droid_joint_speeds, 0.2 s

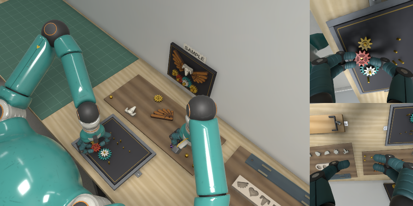R joints 148 93 -78 106 121 -114 -39, 422 -304 250, 0 -1 -100, 0 100 -1, 50, tips 0 -34 131, 12 33 132, -12 33 132. L joints 150 47 -98 136 -71 64 94, 291 27 32, -1 1 -100, 95 -32 -1, 28, tips 0 26 130, 12 -19 131, -12 -19 131. Torso joints 317. Base. Camera 11 -517 1074, 46 41 -79, 71 -71 4

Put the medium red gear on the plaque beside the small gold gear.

[0.00, 0.00, 0.00, 0.00, 0.00, 0.00, 0.00, 0.60, 0.000, 0.000, 0.000, 0.000, 0.000, 0.000, 0.000, 0.000, 0.000, -0.06, -0.05, -0.06, 0.02, -0.13, -0.05, 0.08, 0.90, 0.000, 0.000, 0.000, 0.000, 0.000, 0.000, 0.000, 0.000, 0.000, 0.000, 0.000, 0.000, 0.00]
